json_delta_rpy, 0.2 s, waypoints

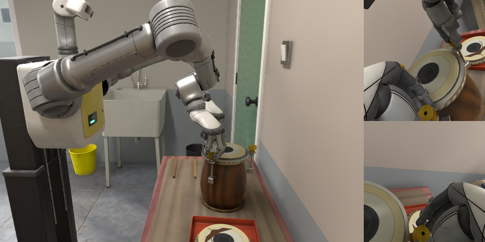R 544 -98 241, 0 1 -100, 63 -78 -1, 22, tips 16 32 134, 26 70 135, 7 71 135, -11 45 63. L 549 70 237, 0 0 -100, -72 69 0, 21, tips 15 -32 134, 25 -68 136, 7 -70 135, -11 -47 60. Base. Camera 481 -928 595, -4 96 -28, 100 4 -1

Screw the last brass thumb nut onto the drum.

{"right": {"position": {"x": -0.9, "y": -0.3, "z": -0.6}, "rotation": {"roll": -0.5, "pitch": 0.1, "yaw": 8.0}, "grip": 0.23, "thumb": {"thumb_x": 0.0, "thumb_y": -0.9, "thumb_z": 0.0}, "index": {"index_x": -0.2, "index_y": 0.8, "index_z": 0.0}, "middle": {"middle_x": 0.0, "middle_y": 0.7, "middle_z": 0.0}, "ring": {"ring_x": 0.0, "ring_y": 1.0, "ring_z": -1.1}}, "left": {"position": {"x": 0.0, "y": 0.1, "z": 0.2}, "rotation": {"roll": 0.1, "pitch": 0.0, "yaw": 0.0}, "grip": 0.06, "thumb": {"thumb_x": 1.0, "thumb_y": -13.0, "thumb_z": -4.0}, "index": {"index_x": -1.5, "index_y": 8.2, "index_z": -2.3}, "middle": {"middle_x": -0.6, "middle_y": 2.5, "middle_z": -1.1}, "ring": {"ring_x": 0.0, "ring_y": -0.1, "ring_z": 0.0}}, "base": {"forward": 0.0, "left": 0.1, "turn_left": 0.0}}
